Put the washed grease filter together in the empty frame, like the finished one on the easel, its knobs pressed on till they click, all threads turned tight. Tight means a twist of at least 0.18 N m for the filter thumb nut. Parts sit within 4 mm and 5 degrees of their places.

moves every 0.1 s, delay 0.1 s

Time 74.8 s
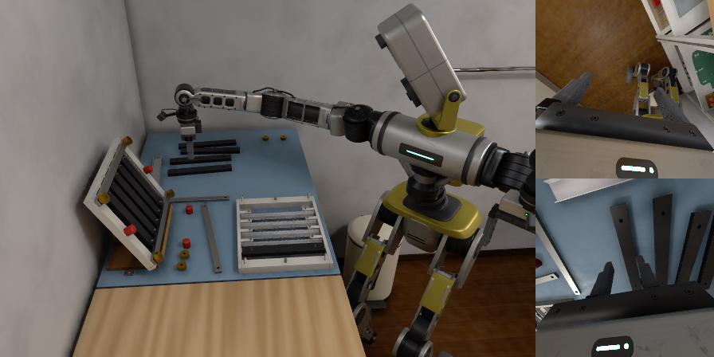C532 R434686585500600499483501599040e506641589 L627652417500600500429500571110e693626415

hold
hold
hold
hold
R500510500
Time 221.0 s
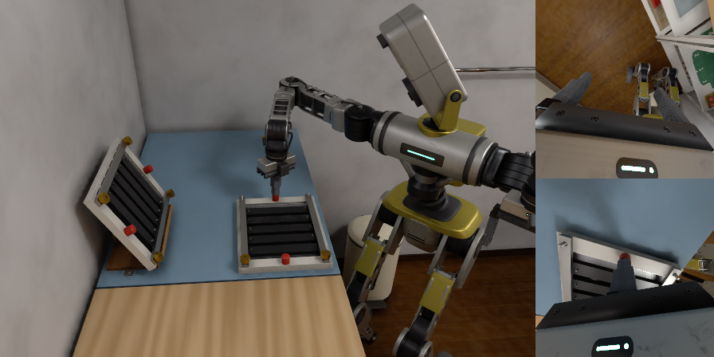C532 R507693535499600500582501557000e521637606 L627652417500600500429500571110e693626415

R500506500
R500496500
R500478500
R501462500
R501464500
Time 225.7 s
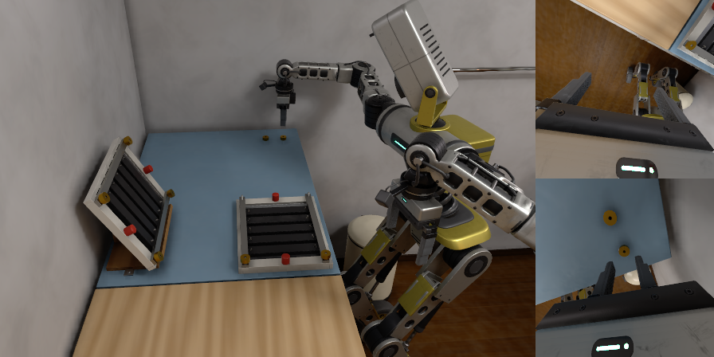C532 R517686650500600500510500600036e589636646 L574652427500600500473500596110e630626393

hold
hold
hold
R500500499
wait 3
R500502500500497500500
R500505500500494500500
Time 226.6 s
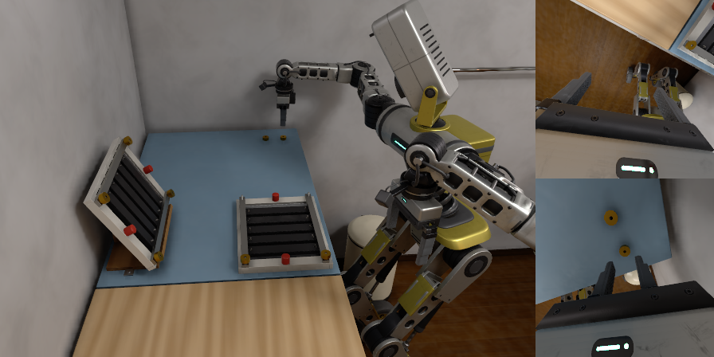C532 R516686649500600500509500600036e588636646 L574652427500600500473500596110e630626393

R501508500500489500500
R501511499500486500500
R500517499500486500500
R500523500500488500500
R500524500500493500500
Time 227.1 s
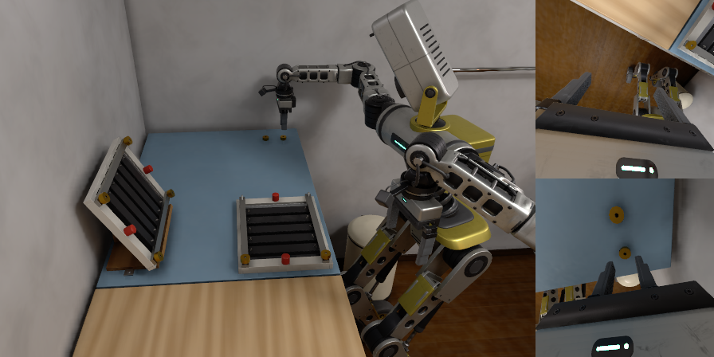C532 R517691649500600500490500599036e589636646 L574652427500600500473500596110e630626393

R500523500e500503500
R500520500e499503500
R500516500e499502500
R500510500e500500500
Re500500500
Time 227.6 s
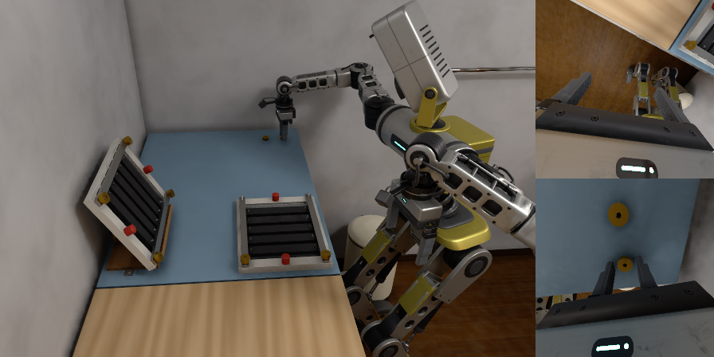C532 R517703649500600500483500599036e588636646 L573652427500600500473500596110e630626393

hold
R500499500500500500464
hold
R500500500
hold
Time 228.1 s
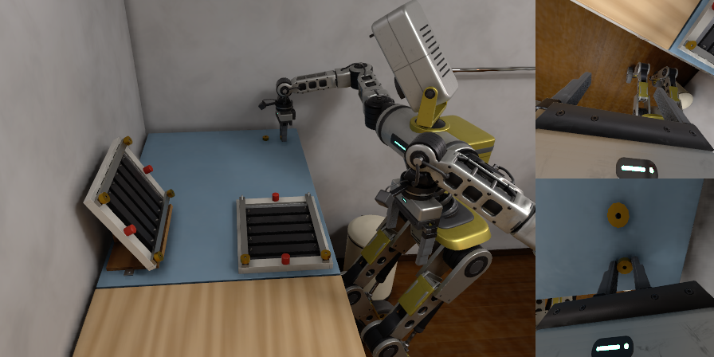C532 R517704649500600500483500599025e588636646 L574652427500600500473500596110e630626393

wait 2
R500489500
R500477498500499500500
R502463490500493500500
R504456478500486500500e504500500
R506467460500475500500e502501500
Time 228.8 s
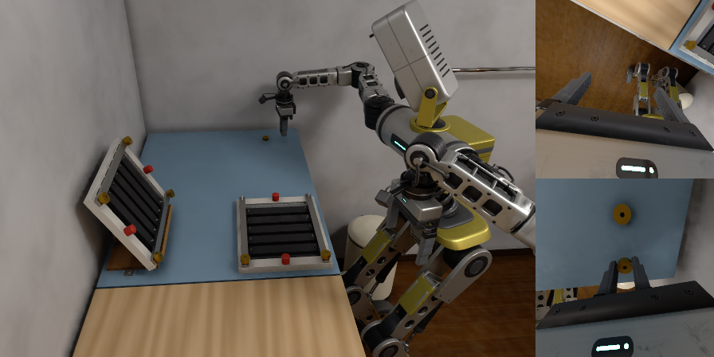C532 R517695648500600500479500598025e589636646 L573652427500600500473500596110e630626393

R508484446500465500500e500502500
R509495440500460499500e495501500
R510499438499460499500e490502500
R509500437499460500500e485504500
R509500437499459500500
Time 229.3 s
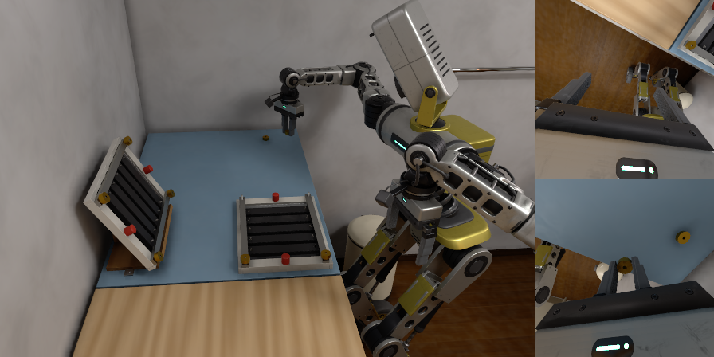C532 R521685621500600501427500569025e588636646 L574652427500600500473500596110e630625393

R509500438500459499500
R510500438500460499500
R510500438499460500500
R509500438499460500500
R509500438499460499500
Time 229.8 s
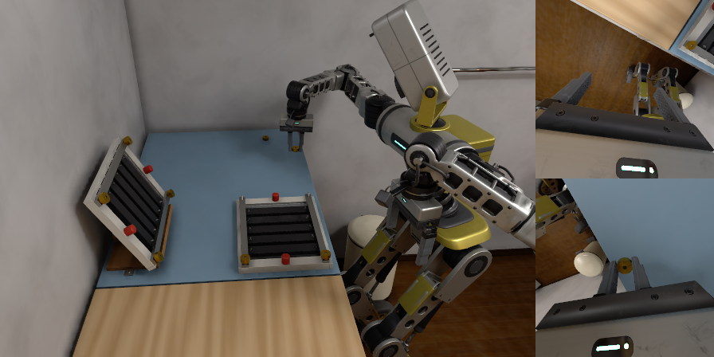C532 R526685588500600501400500501025e571638643 L574652427500600500473500596110e630626393

R509499438499460499500
R509499438499460500500e437504462
R509500438500461500500e439502454
R509502440500462500500
R509506445499464500500
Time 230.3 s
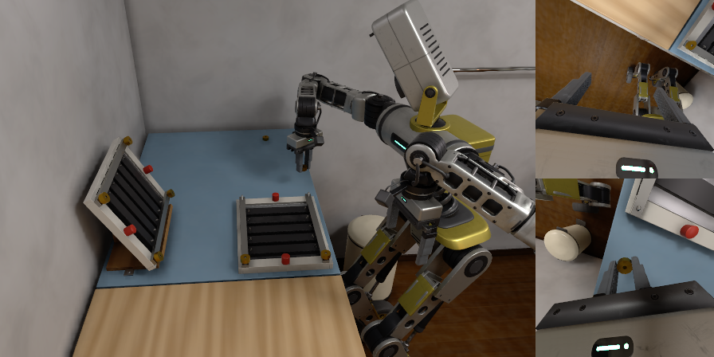C532 R531685555500600501426500433025e538640625 L574652427500600500473500596110e630625393

R506513462499475500500
R503518480499487500500
R501513493
R500504498500499500500
R500500500
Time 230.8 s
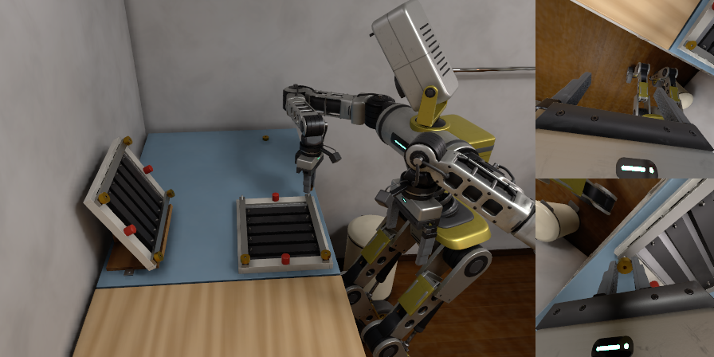C532 R533691537500600500457500410025e525644609 L573652427500600500473500596110e630625393

hold
hold
hold
R500500501
hold
hold
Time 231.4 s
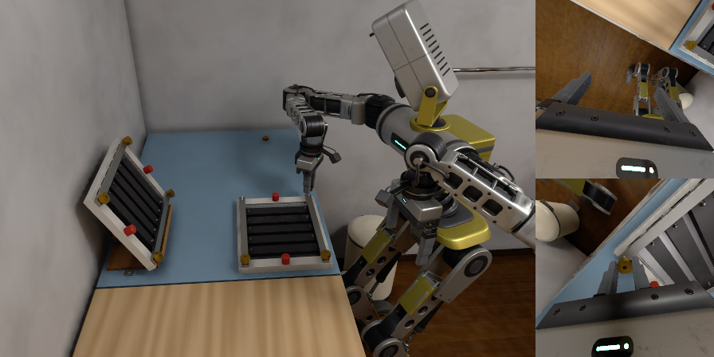C532 R533691538500600500457500410025e525644609 L574652427500600500473500596110e630625393

hold
R500501500
R500503500
R501504500
R501504500
R501505499
R500505499
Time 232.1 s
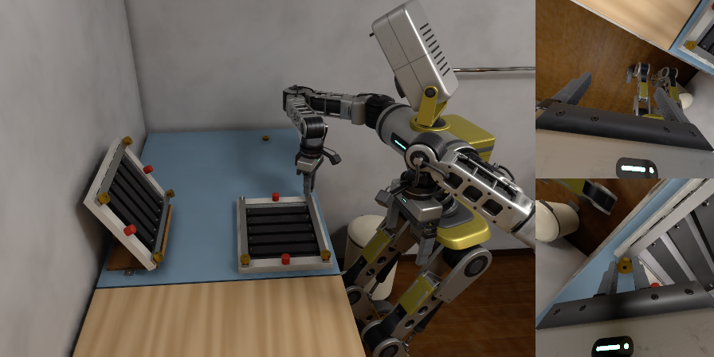C532 R534692538500600500457500410025e525645609 L574652427500600500473500596110e630625393

R500505500
R500504500
R500504500
R500505500
R500504500
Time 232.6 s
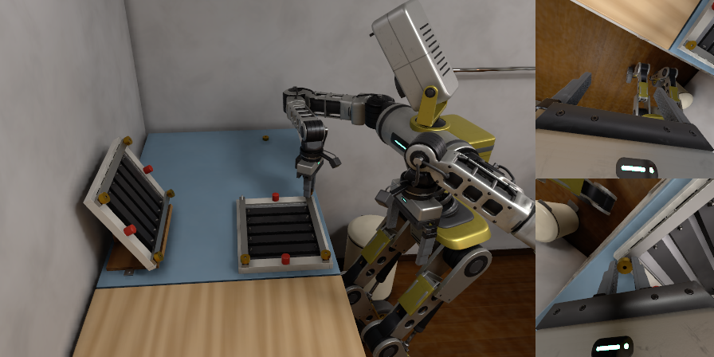C532 R534695537500600500457500410025e525646609 L574652427500600500473500596110e630625393

R500500500
hold
hold
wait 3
R500500500500521500500
R500500500500543500500
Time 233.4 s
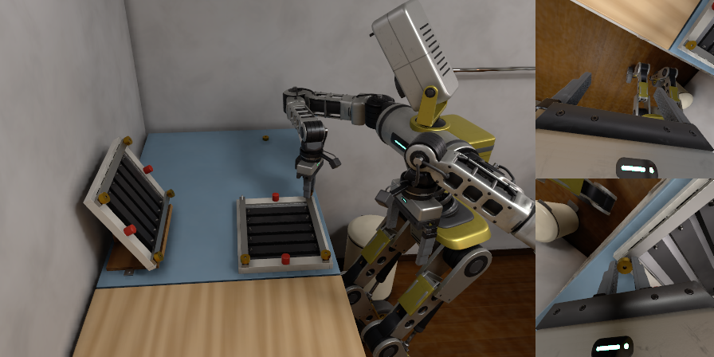C532 R534695537500600500454500411025e525646609 L574652427500600500473500596110e630625393

R500500500500552500500
R500500500500552500500
R500500500500552500500
R500500500500553500500e500498500
R500500500500553500500
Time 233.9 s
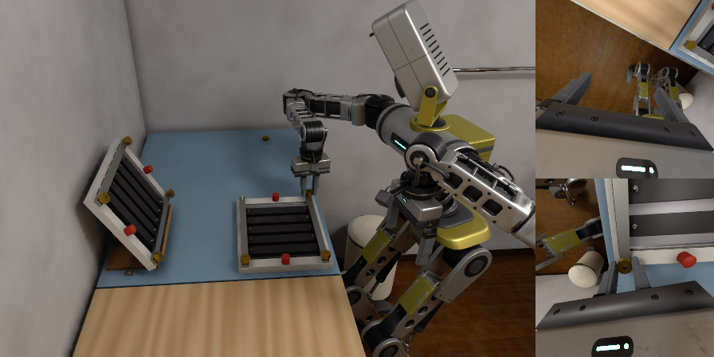C532 R534695537500600500401500485025e525648609 L573652427500600500473500596110e630625393

R500500500500553500500
R500500500500552500500
R500500500500552500500
R500500500500553500500
R500500500500553500500e500499500
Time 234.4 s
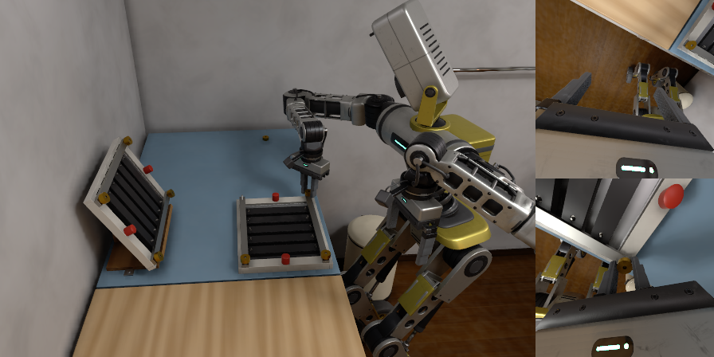C532 R534695537500600500431500572025e525648609 L574652427500600500473500596110e630625393

R500500500500552500500
R500500500500552500500
R500500500500553500500
R500499500500553500500
R500499500500553500500
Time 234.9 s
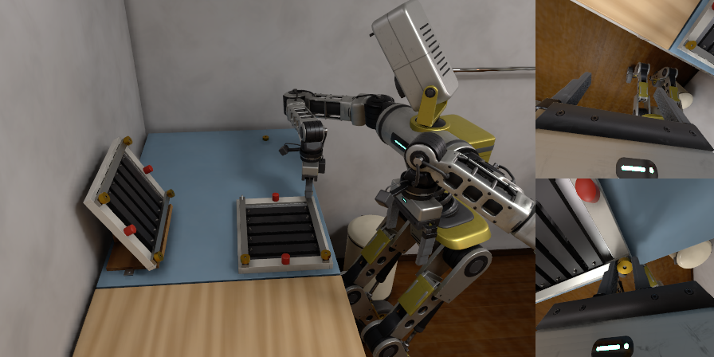C532 R534695537500600500520500598025e526648609 L574652427500600500473500596110e630625393

R500499500500553500500e500499499
R500499500500552500500
R500499500500549500500
R500499500500531500500
R500499500500512500500
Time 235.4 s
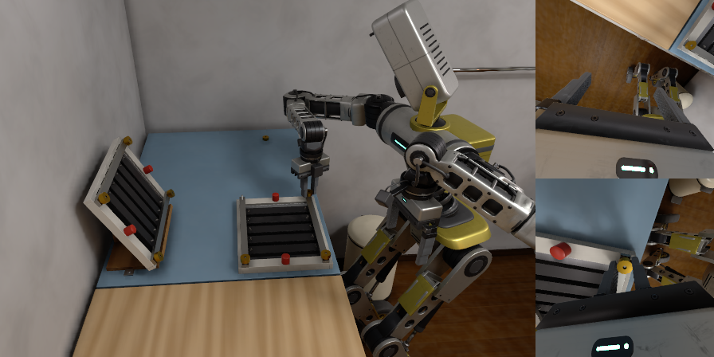C532 R534695537500600500590500544025e526649609 L573652427500600500473500596110e630625393

hold
hold
R500499500500477500510
R500499500500454500508e499495498
R500499500500444500500
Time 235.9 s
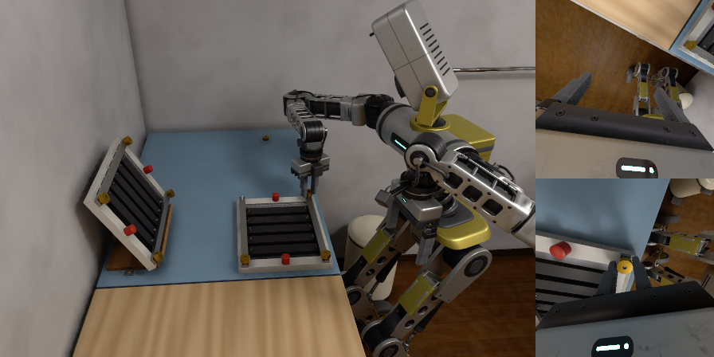C532 R534695537500600500581500559035e526649609 L574652427500600500473500596110e630625393

R500500500500443500500
R500500500500443500500
R501501500500443500500
R500501500500443500500
R500500500500443500500e500496500
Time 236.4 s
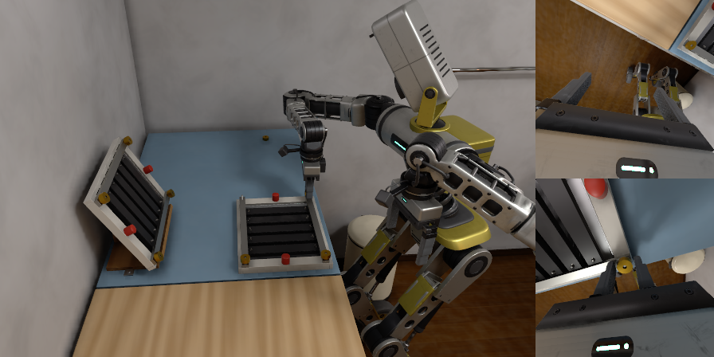C532 R534695537500600500490500599033e525648609 L574652427500600500473500596110e630626393

R500500500500444500500
R500500500500444501500
R500501500500443500500
R500500500500443500500
R500500500500443500500
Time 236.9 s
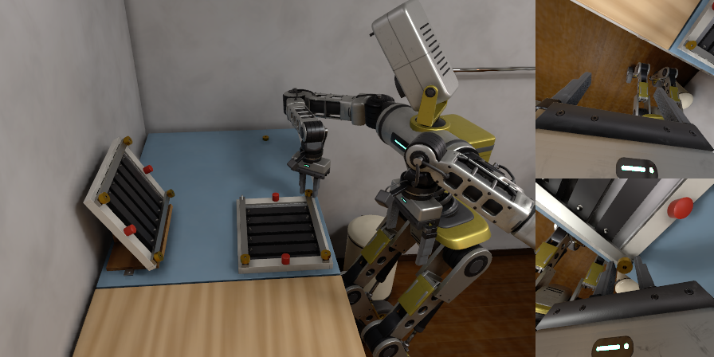C532 R534695537500600500409500542033e525648609 L574652427500600500473500596110e630625393

R500500500500443500500
R500500500500443500500e500497501
R500500500500444500500
R500499500500444500500
R500500500500443500500
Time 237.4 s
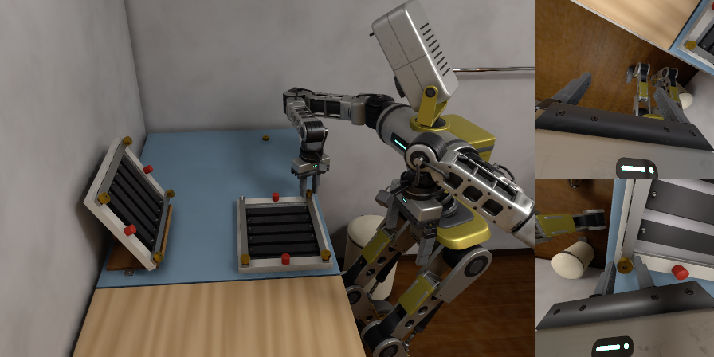C532 R534695537500600500418500443033e525647609 L574652427500600500473500596110e630625393

R500500500500443500500
R500500500500443500500e500497501
R500500500501443500500
R500500500501443500500
R500500500500443500500
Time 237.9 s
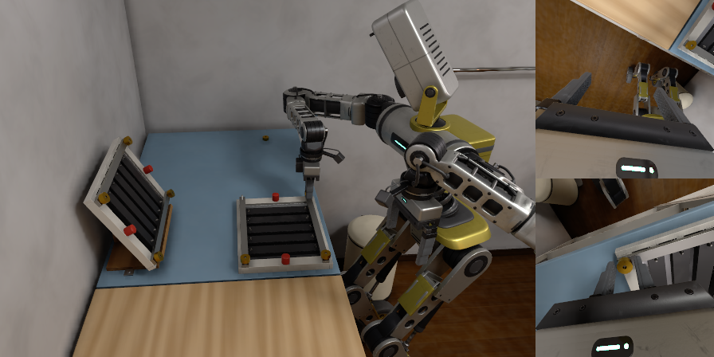C532 R534695537500600500509500400033e525646609 L574652427500600500473500596110e630625393

R500500500500444500500
R500500500500444500500
R500500500500443500500e500496500
R500500500500443500500
R500500500500447500500
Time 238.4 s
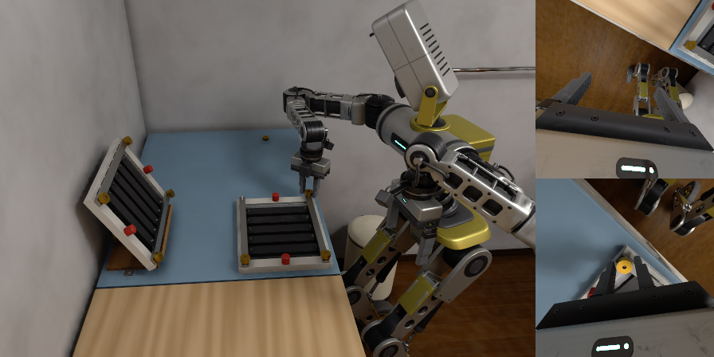C532 R534695537500600500590500457033e525646609 L574652427500600500473500596110e630625393

R500500500500466500500
hold
hold
hold
R500500500500523500486
